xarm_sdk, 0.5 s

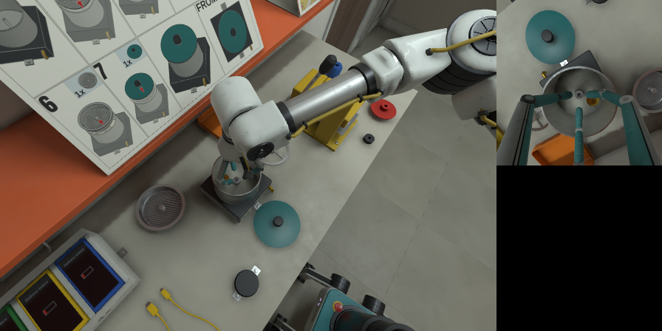R 659 -123 113, 0 0 -100, 93 36 0, 32, tips 0 -23 199, 20 11 200, -19 11 200. Camera 508 110 725, 20 -40 -89, -84 -53 5
arm.set_servo_cartesian([658.8, -123.0, 112.9, -179.8, -0.1, 111.2])
arm.set_gripper_position(157)
arm.move_thumb(0.0, -22.8, 199.3)
arm.move_index(19.9, 11.0, 199.6)
arm.move_middle(-19.5, 10.8, 199.7)

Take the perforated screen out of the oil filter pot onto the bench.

arm.set_servo_cartesian([657.8, -123.2, 86.3, -179.7, -0.3, 116.8])
arm.set_gripper_position(105)
arm.move_thumb(0.0, -19.8, 198.8)
arm.move_index(15.4, 8.7, 198.4)
arm.move_middle(-15.5, 9.3, 198.7)
